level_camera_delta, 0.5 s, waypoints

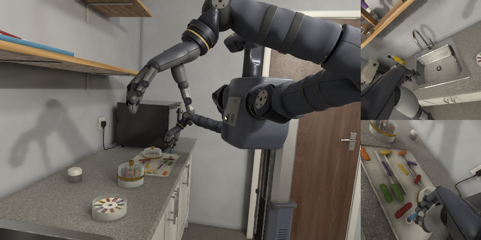R -39 378 1489, 0 100 0, -94 0 -34, 6, tips 16 36 124, 21 55 125, 4 59 126, -12 51 122, -28 53 109. L -35 42 480, 0 100 0, 99 0 17, 96, tips 15 12 123, 21 -106 124, 4 -106 125, -13 -107 122, -28 -104 102. Base. Camera 463, 1 13 99, 100 -5 0

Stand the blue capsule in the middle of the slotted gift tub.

R472451399500485499494t500506498i500497499m500497499r500500500l500500500 L500500500 B500500500
